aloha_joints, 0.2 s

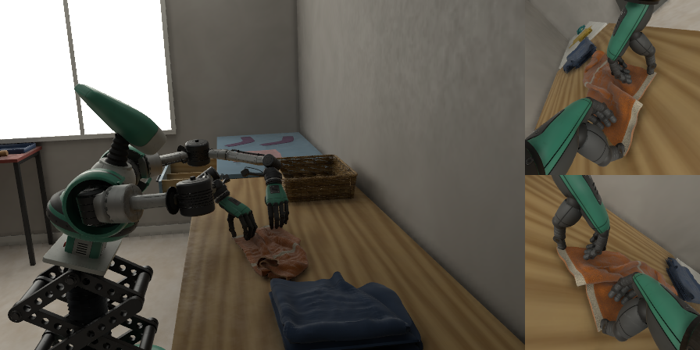R joints 116 22 -96 114 61 -101 114, 508 -7 803, 0 -1 -100, 91 -42 1, 40, tips 15 19 124, 21 74 125, 4 75 125, -13 75 121, -27 77 109. L joints 115 35 -99 73 128 -65 -60, 621 83 804, 0 0 -100, 0 100 0, 39, tips 15 -20 124, 21 -74 125, 4 -74 125, -12 -75 122, -28 -77 109. Torso joints 102. Base. Camera 475 -1582 1393, 7 97 -24, 100 -8 -4
[2.007, 0.608, -1.728, 1.276, 2.232, -1.135, -1.055, 0.41, 0.015, -0.020, 0.124, 0.021, -0.074, 0.125, 0.004, -0.074, 0.125, -0.012, -0.075, 0.122, -0.028, -0.077, 0.109, 2.025, 0.380, -1.677, 1.983, 1.060, -1.762, 1.994, 0.42, 0.015, 0.019, 0.124, 0.021, 0.074, 0.125, 0.004, 0.075, 0.125, -0.013, 0.075, 0.121, -0.027, 0.077, 0.109, 0.102, 0.000, 0.000, 0.000]

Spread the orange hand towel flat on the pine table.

[2.003, 0.608, -1.727, 1.279, 2.229, -1.130, -1.056, 0.41, 0.015, -0.020, 0.124, 0.021, -0.073, 0.125, 0.004, -0.074, 0.125, -0.012, -0.075, 0.122, -0.028, -0.077, 0.109, 2.020, 0.379, -1.681, 1.982, 1.055, -1.759, 1.997, 0.43, 0.015, 0.019, 0.124, 0.021, 0.073, 0.125, 0.004, 0.075, 0.125, -0.013, 0.075, 0.121, -0.027, 0.076, 0.109, 0.102, 0.000, 0.000, 0.000]
